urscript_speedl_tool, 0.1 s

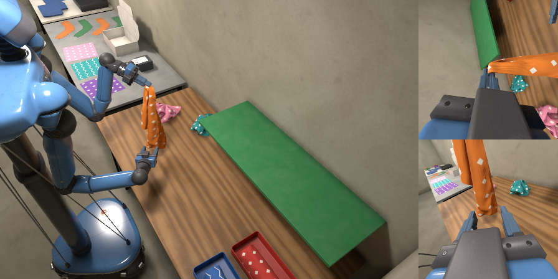R -280 1132 1025, 6 24 97, 100 0 -6, 55. L -283 855 1203, 86 43 -25, -42 90 12, 2. Base. Camera 1348, 1 72 70, 100 -2 0

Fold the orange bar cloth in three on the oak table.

speedl(in_tool([0.000, 0.000, 0.000, 0.00, 0.00, 0.00]), a=5) # right
rq_move(106) # right
speedl(in_tool([0.000, 0.000, 0.000, 0.00, 0.00, 0.00]), a=5) # left
rq_move(255) # left
set_base([0.003, -0.277, 0.00])
